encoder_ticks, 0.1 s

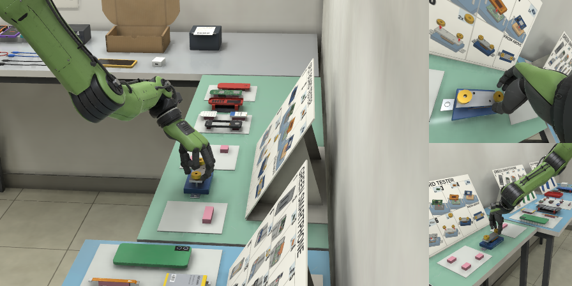R joints -8 36 82 -92 115, 293 -519 57, -2 -5 -100, -43 -90 5, 41, tips 14 19 125, 24 75 125, 6 75 125, -10 40 66. Torso joints 892. Base. Camera -1255 -899 869, 89 19 -42, 20 -98 -2
1959,2458,2982,1003,3356,41,14,19,125,24,75,125,6,75,125,-10,40,66,892,0,0,2048

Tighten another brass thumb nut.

1959,2459,2987,997,3355,41,15,19,125,23,75,125,6,75,125,-10,40,65,892,0,0,2048
